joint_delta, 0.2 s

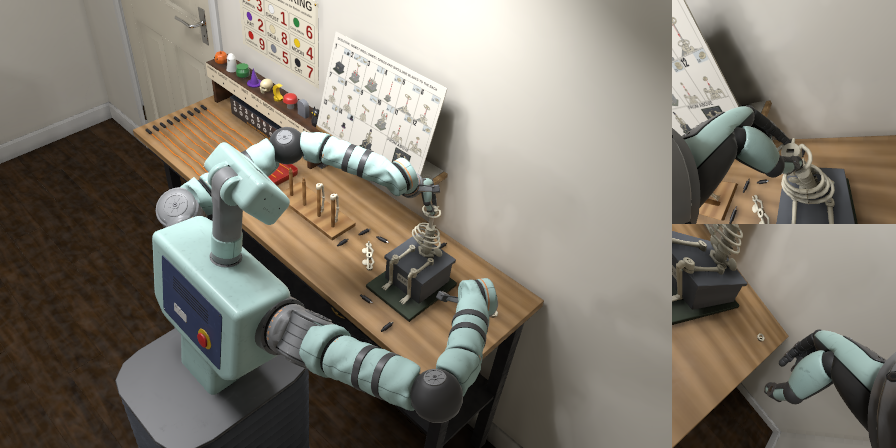R joints 51 105 -43 116 101 -54 41, 483 -386 190, -1 1 -100, 99 17 0, 17, tips 13 18 104, 13 61 105, 5 36 62. L joints 120 20 -90 65 98 -86 141, 624 -101 272, 21 -34 -92, -85 -53 0, 11, tips 13 -21 105, 13 -54 106, 6 -37 56. Torso joints 214. Base. Camera -436 -876 1409, 50 54 -68, 74 -67 1

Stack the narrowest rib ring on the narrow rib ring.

R500499500499500499500501t500500500i500499500m500500500 L479494489510473516516489t500495499i501505499m500500500 B500500500
